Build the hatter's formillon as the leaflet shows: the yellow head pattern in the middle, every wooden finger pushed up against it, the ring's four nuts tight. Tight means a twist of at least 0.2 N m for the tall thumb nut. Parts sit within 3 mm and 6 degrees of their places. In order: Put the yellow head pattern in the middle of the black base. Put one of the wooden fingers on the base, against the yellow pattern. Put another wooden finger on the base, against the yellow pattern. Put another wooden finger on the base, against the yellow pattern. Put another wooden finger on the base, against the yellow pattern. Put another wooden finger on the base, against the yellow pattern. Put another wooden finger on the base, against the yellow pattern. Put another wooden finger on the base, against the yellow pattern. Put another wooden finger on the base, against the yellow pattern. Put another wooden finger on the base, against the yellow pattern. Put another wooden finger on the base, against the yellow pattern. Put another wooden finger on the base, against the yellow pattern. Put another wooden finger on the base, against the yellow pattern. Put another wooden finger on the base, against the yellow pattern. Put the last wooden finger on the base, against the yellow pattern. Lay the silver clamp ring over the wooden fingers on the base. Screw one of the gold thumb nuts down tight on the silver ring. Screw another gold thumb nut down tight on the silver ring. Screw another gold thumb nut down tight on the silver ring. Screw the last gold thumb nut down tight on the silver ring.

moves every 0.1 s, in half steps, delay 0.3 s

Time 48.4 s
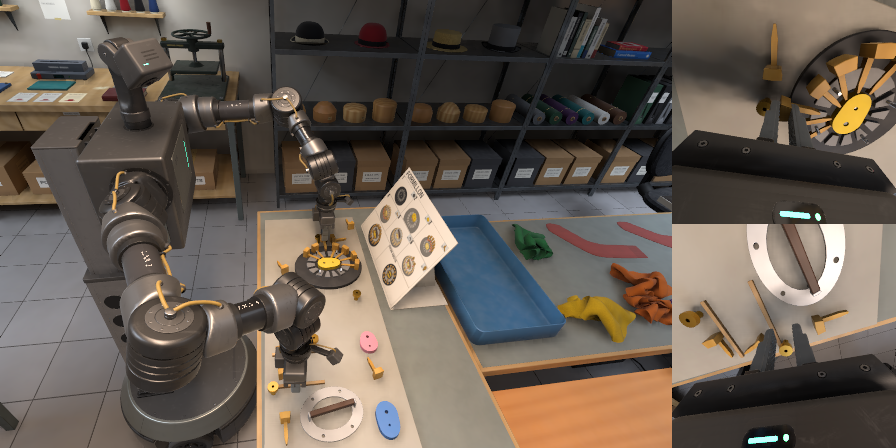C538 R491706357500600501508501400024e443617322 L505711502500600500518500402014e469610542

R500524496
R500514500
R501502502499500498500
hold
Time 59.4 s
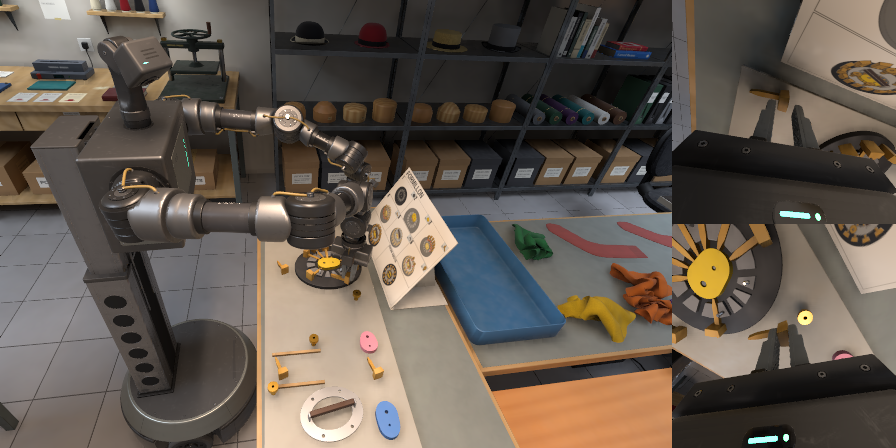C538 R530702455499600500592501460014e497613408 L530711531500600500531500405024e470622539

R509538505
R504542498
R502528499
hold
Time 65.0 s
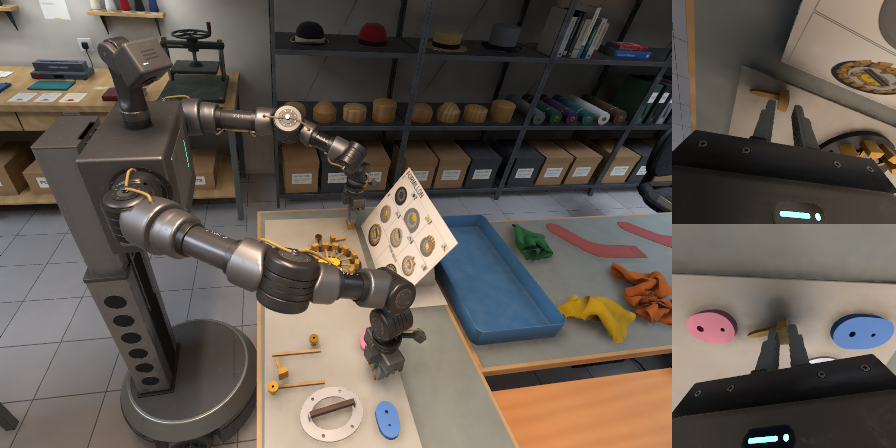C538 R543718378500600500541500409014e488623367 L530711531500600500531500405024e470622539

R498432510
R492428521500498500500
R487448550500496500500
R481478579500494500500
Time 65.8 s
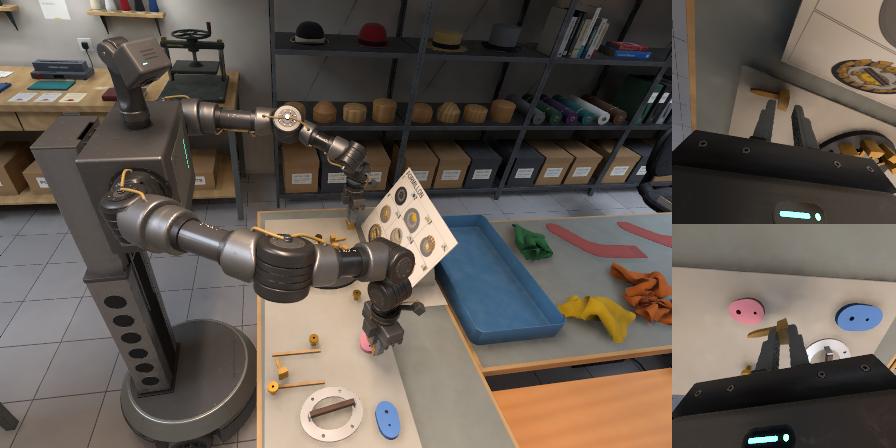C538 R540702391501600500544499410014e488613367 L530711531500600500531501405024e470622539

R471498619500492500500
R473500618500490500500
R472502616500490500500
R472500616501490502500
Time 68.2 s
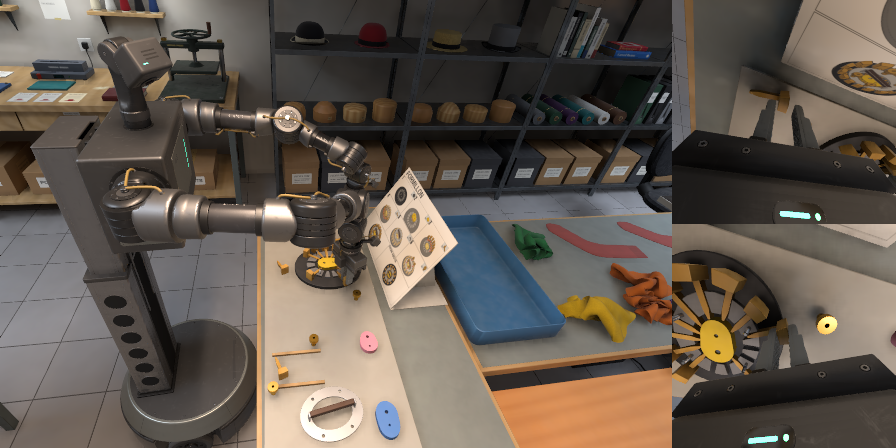C538 R523714456501600500559500419014e497620408 L530714531500600500531501405024e470625538

L500502500500500500500
R500498500
R500496500 L500496500
R500480500 L500478500500500500494
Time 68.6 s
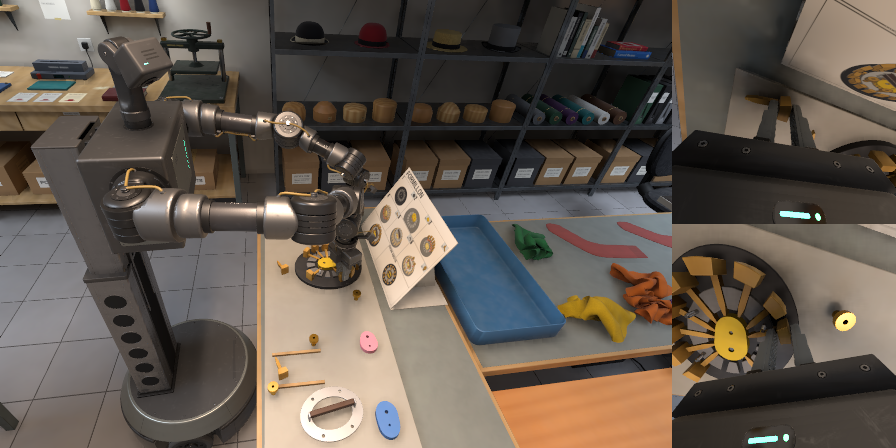C538 R521714460501600500559499419024e497620409 L530718532500600500531500405014e470627538

R500462500 L500454500
R498460495 L493432494500506500500
R492470488 L484428485500516500500
R483482464500502500500e497470464 L466448463500536500500
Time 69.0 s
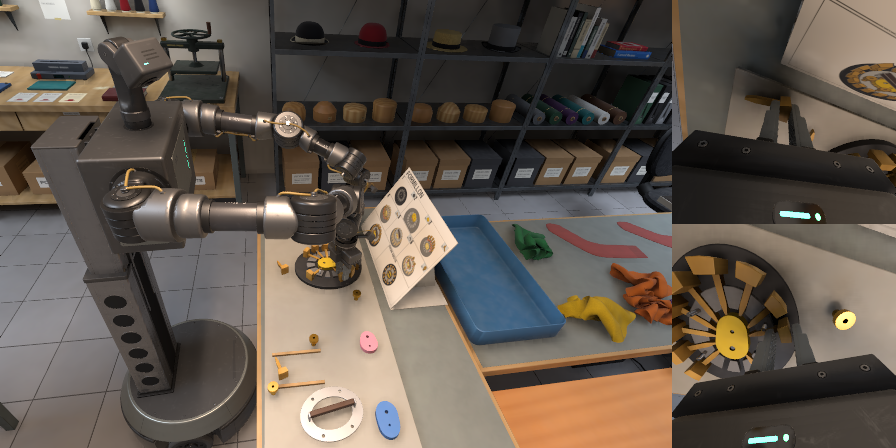C538 R521711460501600500559500419024e497617409 L531715531500600500531500405014e470624539

R471494436501504502500e494470434 L445478442498558501500
R461500410501506502500 L430494424499574503500
R453500396500506500500 L424498416501582502500
R449500387500506500500 L419500414500588500500
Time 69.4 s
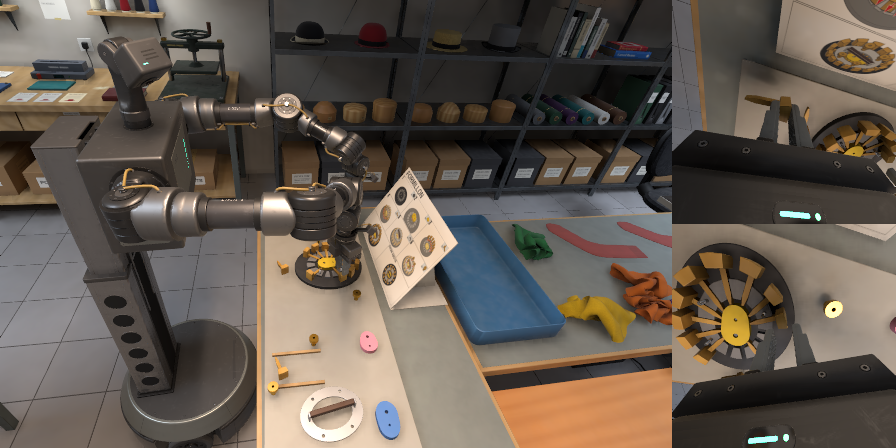C538 R518706452500600500558500418024e497611400 L523703524500600500505500400014e469611546

R449500387 L419498414498588501500
R449500387499506503500 L419498414498588501500
R449500389498506501500e453496392 L419500414498586501500
R451500388500506500500e444496396 L420500416501586502500
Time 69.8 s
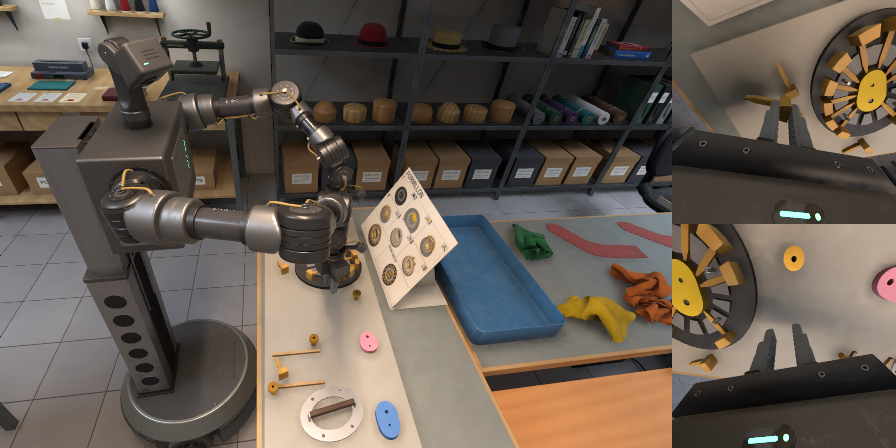C538 R509706432501600500554500416024e492611376 L509702508501600501451501413014e468603545

R452500390500506500500 L422500417501584502500
R450500391501506502500 L428500423500578500500
R449500389499506503500 L436502432498570501500
R452500394498506501500 L458512456499546503500
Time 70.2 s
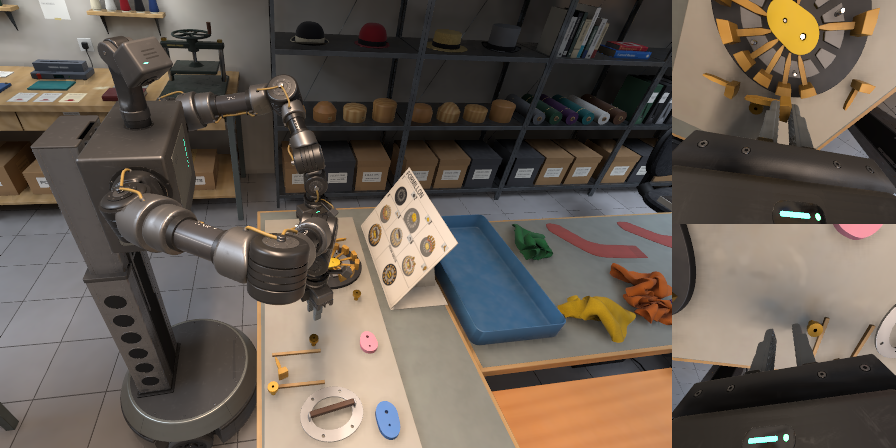C538 R498706408501600500551500414024e479611353 L492702490500600501408501460014e467598534

R456500404 L478524477500522500500e506528484
R467508427498504501500 L492538493500508500500
R479514455 L498542501
R491522480 L501528502
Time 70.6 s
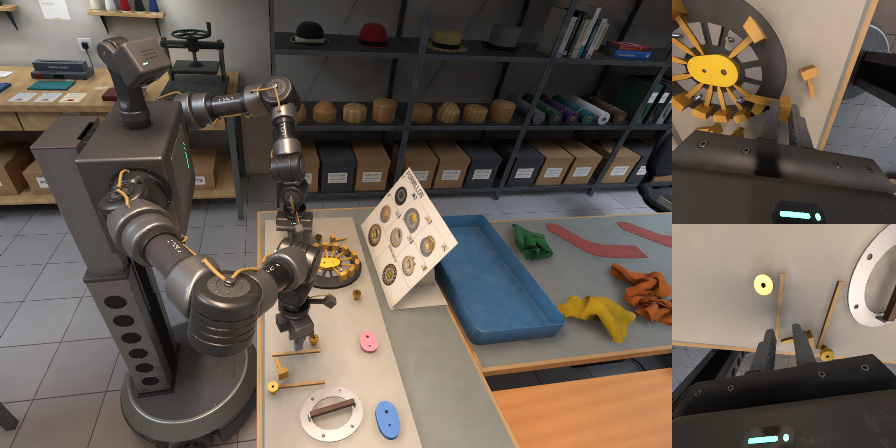C538 R487706384500600500547500412024e460614333 L480704477500600501400500503014e467599526

R499524494500500500500
R500516500
hold
R498500501
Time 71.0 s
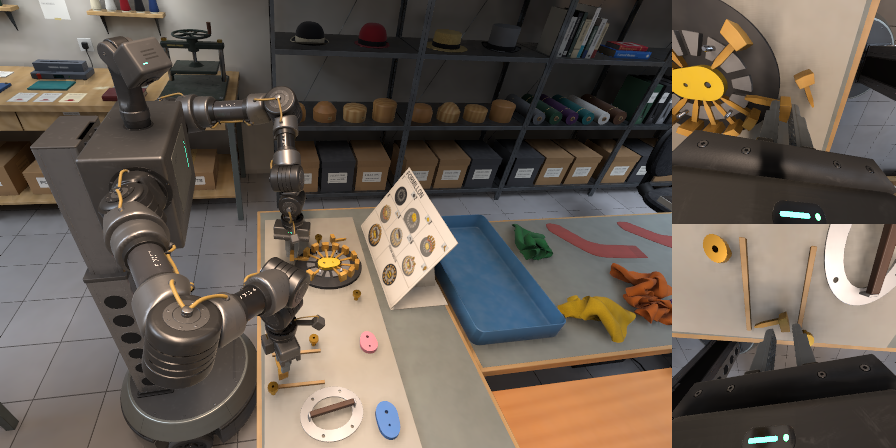C538 R484710376500600500546500411024e455617328 L480711477500600500400500505014e468604525

R500500500 L501500502
hold
hold
L501510502
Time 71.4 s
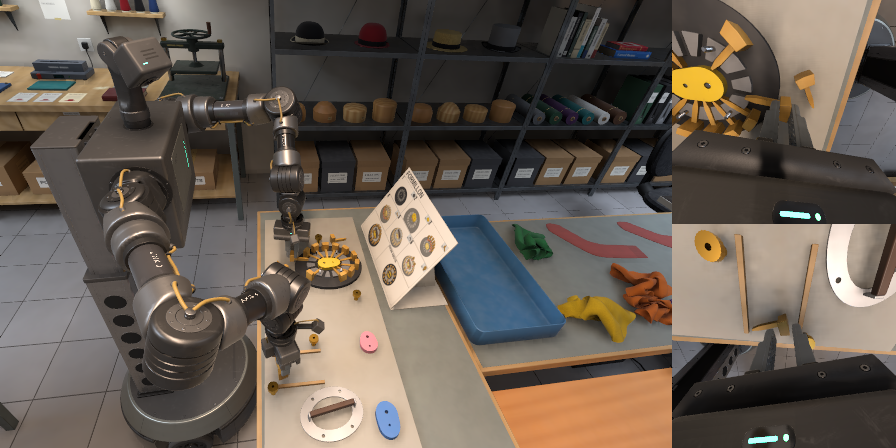C538 R483711376500600500546500411024e455617328 L480711477500600500400500505014e468604525

L503518503e504524505
L509518500e506534508
R501502502 L515510500e504524509
R501518502 L526504499
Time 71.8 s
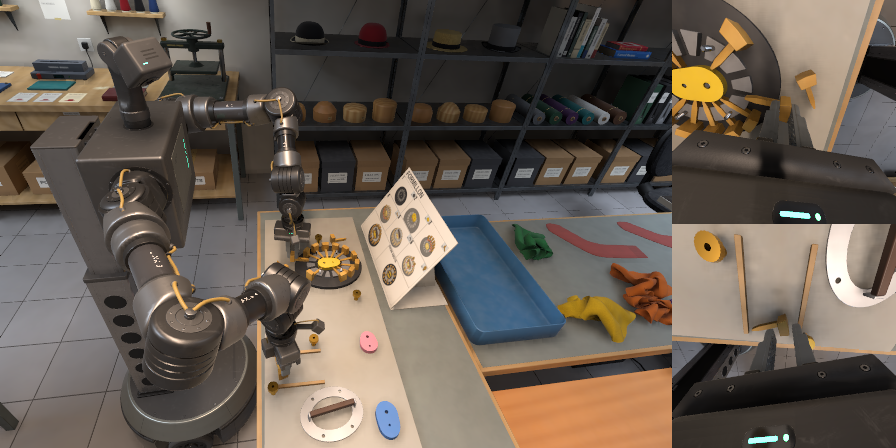C538 R483711375500600500546500411024e455617328 L480713477500600500400500505014e469606525

R498532501 L535500499
R497532499 L530500497
R500522500500500500485 L519500498500500500510
R501510502 L509500500
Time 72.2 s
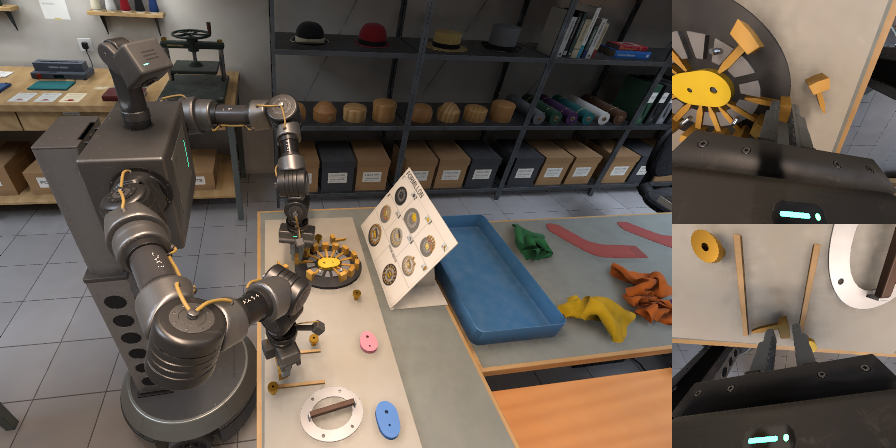C538 R483715376500600500546500411024e456619329 L485714477500600500400500504014e469610525

hold
hold
hold
hold
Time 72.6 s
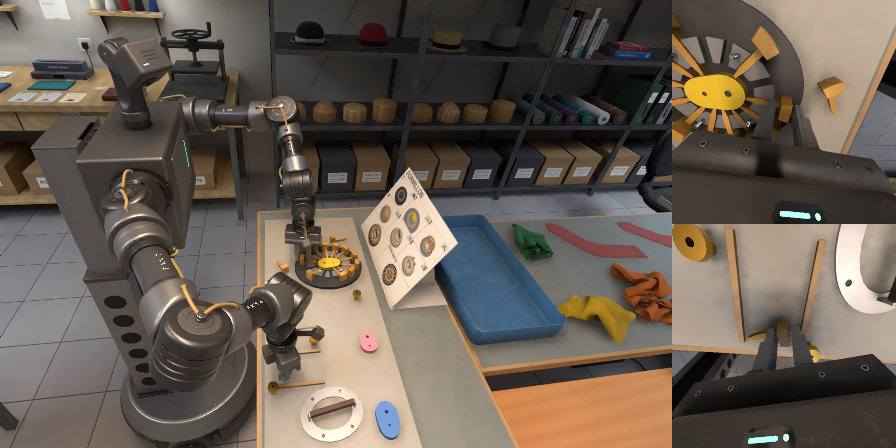C538 R484718376500600500546500411014e457620330 L488714477500600501400500505024e469610524

R500496500500500500494 L500496500
R500476500 L498480501
R498454501 L498464501
R500436509500502500500 L502460504500498500500
R505430520500506500500 L508470512500496500500
